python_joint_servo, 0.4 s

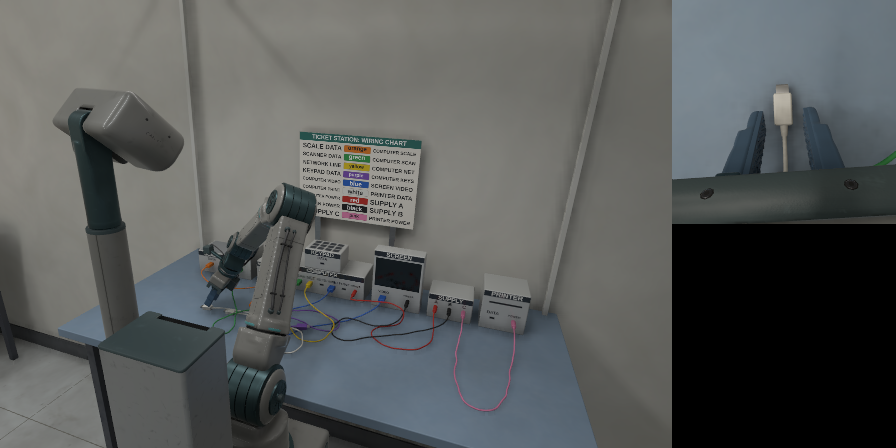R joints 2 33 46 108 5 32 -65, 444 371 38, -7 49 -87, 99 12 0, 31. Torso joints 393. Base. Camera -502 -355 701, 89 30 -33, 33 -94 3
arm.servo_j([0.029, 0.579, 0.797, 1.894, 0.095, 0.560, -1.142])
arm.gripper.move(0.031)
torso.move(0.393)
base.move(0.000, 0.000, 0.000)

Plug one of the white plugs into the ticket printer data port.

arm.servo_j([-0.018, 0.607, 0.762, 1.904, 0.082, 0.497, -1.107])
